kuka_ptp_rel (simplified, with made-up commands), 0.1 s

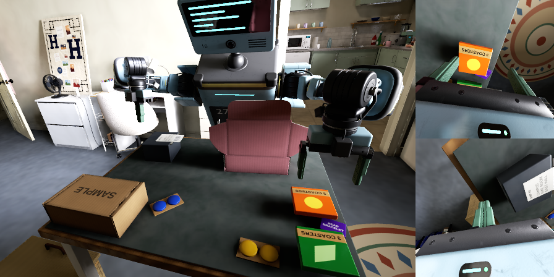R joints 156 84 -95 135 -76 101 -113, 367 -361 137, 15 -1 -99, 26 97 3, 0. L joints 127 42 -76 80 89 -106 39, 601 295 109, 0 0 -100, -2 100 0, 110. Torso joints 281. Base. Camera 1069 149 419, -86 -27 -43, -28 96 -6

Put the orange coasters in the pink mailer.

R: PTP_REL {A1 0.01, A2 0.06, A3 0.01, A4 0.02, A5 0.00, A6 0.01, A7 -0.03}
R: GRIP(5.0)
L: PTP_REL {A1 -0.46, A2 -1.42, A3 -0.21, A4 -1.25, A5 -0.52, A6 0.50, A7 0.46}
